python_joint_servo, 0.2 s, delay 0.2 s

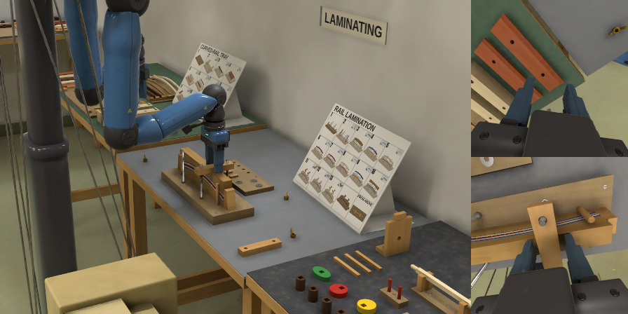R joints -10 -12 118 0 -105 9, 353 -170 131, 0 0 -100, 0 -100 0, 44. L joints 40 -3 121 0 -112 -92, 337 431 197, 8 6 -99, -78 -62 -10, 44. Torso joints 844. Base. Camera -539 -1961 935, 44 82 -36, 88 -47 1
right.servo_j([-0.166, -0.212, 2.054, 0.000, -1.839, 0.166])
right.gripper.move(0.044)
left.servo_j([0.702, -0.061, 2.119, 0.005, -1.957, -1.603])
left.gripper.move(0.044)
torso.move(0.844)
base.move(0.000, 0.000, 0.000)

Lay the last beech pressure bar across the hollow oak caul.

right.servo_j([-0.165, -0.206, 2.088, 0.000, -1.880, 0.164])
